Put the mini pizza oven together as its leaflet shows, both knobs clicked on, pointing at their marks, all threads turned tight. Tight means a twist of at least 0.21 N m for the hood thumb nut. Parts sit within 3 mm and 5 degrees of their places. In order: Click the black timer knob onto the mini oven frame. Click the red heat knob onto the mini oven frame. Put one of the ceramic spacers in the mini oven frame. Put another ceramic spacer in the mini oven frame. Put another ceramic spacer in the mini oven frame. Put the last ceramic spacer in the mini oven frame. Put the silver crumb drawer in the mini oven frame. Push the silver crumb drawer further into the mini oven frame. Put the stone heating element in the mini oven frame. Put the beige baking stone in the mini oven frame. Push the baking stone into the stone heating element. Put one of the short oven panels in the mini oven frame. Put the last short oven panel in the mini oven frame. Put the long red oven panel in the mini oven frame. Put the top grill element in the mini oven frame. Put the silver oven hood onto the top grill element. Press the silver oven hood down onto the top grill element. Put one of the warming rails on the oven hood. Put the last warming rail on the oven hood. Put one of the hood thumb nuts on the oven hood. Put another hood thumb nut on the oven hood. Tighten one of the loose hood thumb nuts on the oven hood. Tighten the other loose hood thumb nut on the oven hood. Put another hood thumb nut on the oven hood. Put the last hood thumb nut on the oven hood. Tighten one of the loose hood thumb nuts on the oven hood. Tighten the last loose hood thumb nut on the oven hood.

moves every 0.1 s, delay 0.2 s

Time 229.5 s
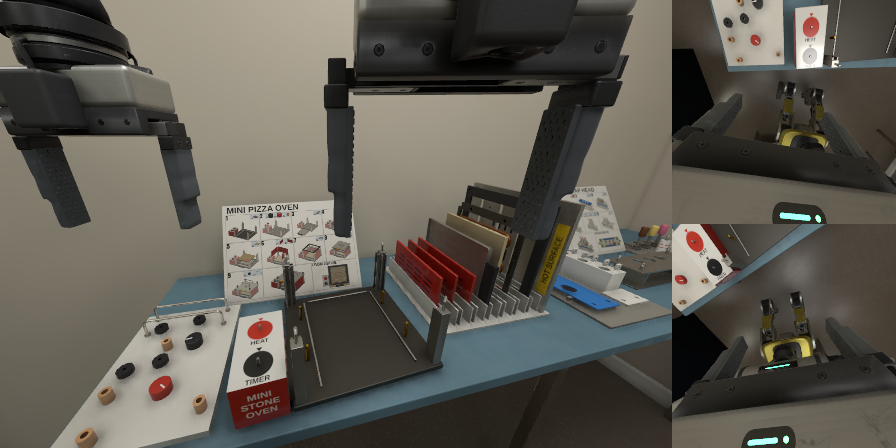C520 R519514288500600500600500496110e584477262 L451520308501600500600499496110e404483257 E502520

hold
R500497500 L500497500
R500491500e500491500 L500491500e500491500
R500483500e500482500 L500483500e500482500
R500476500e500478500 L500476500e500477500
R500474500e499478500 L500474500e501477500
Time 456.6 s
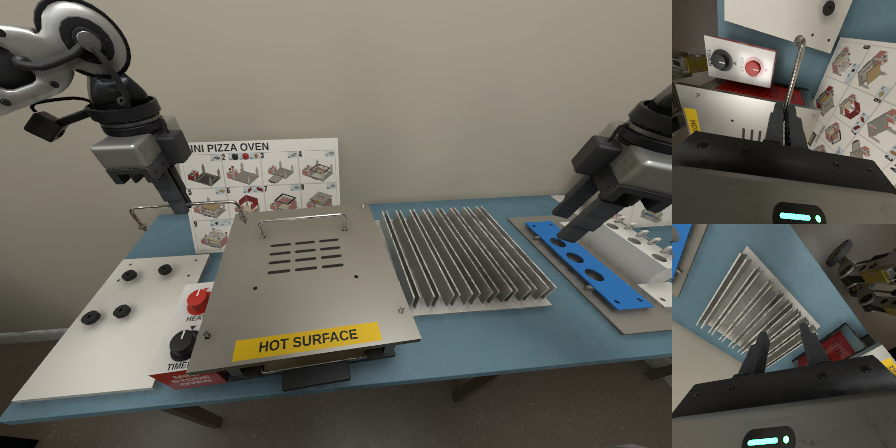C542 R587558315499600509454507412043e630530258 L446560326500600500490500599005e394522280 E492542

L553508479
L554508479
L553509479
L550509480499499499500
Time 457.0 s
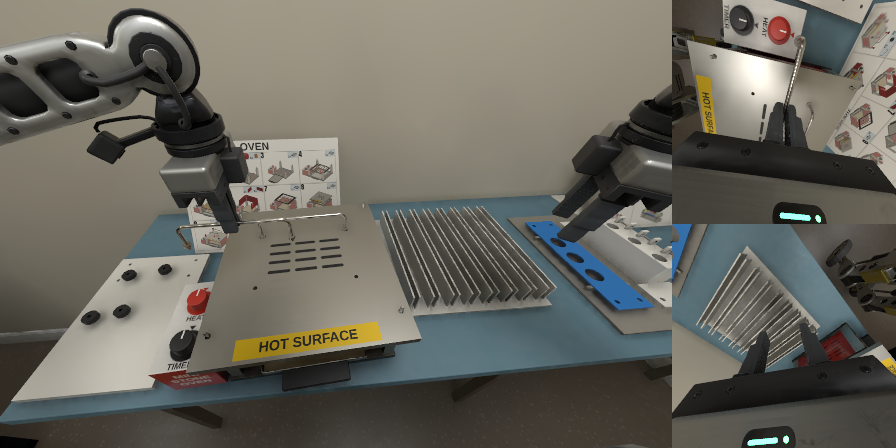C542 R587558315499600509454507412043e630530258 L468563316499600500489500599005e405521289 E492542

L541511483
L531512488e523500511
L518511493
L507508498
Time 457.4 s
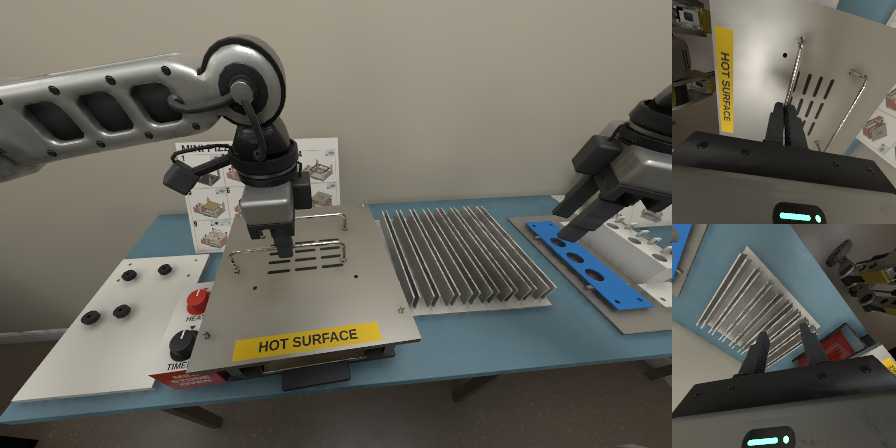C542 R587558315499600509454507412043e630530258 L488567308500600499488501599005e418521296 E492542

L501505499
hold
hold
hold
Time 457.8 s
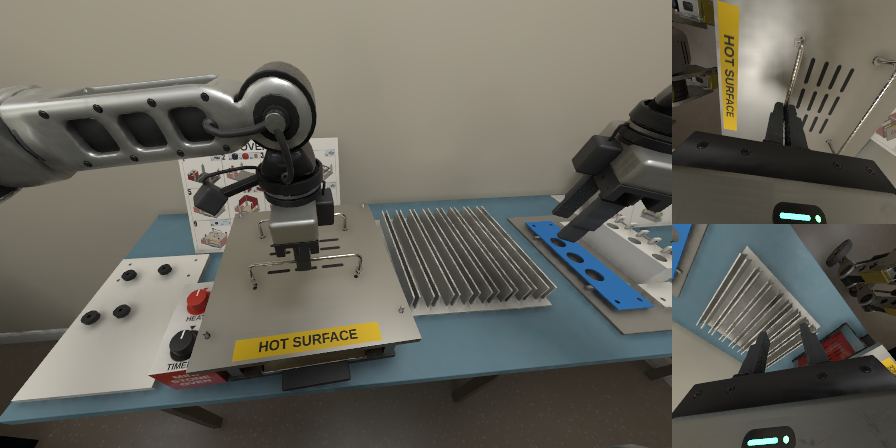C542 R587558315499600509454507412043e630530258 L491570307500600499488501599005e419522297 E492542

L500501501
L499502501501500500500
L499503501
L500504500
L500505500
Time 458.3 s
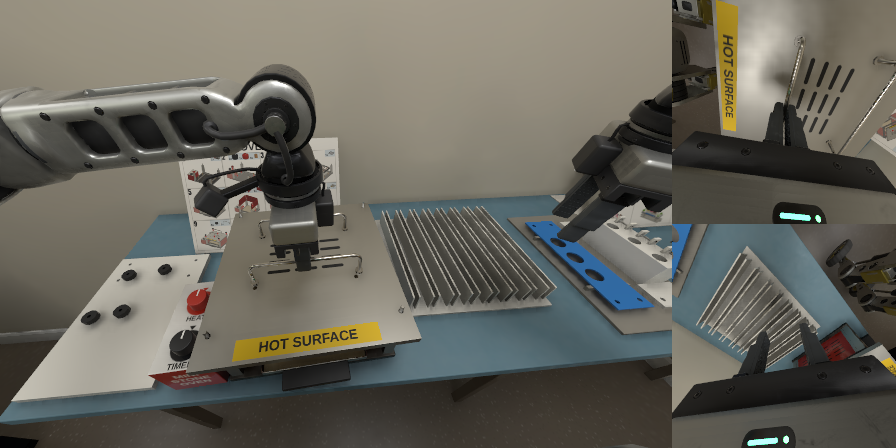C542 R587558315499600509454507412043e630530258 L491571307500600500488500599005e419522297 E492542

L500505500
L500505500
L500507500
L500500500
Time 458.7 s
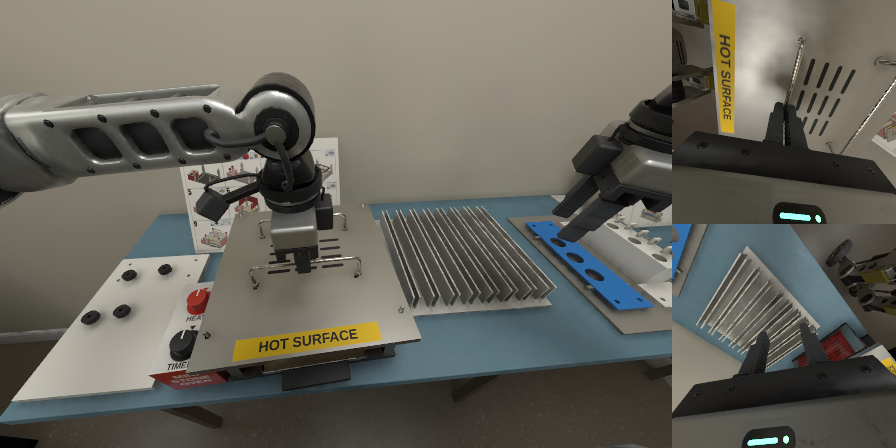C542 R587558315499600509454507412043e630530258 L491572308500600500488500599005e419523297 E492542

hold
hold
hold
hold
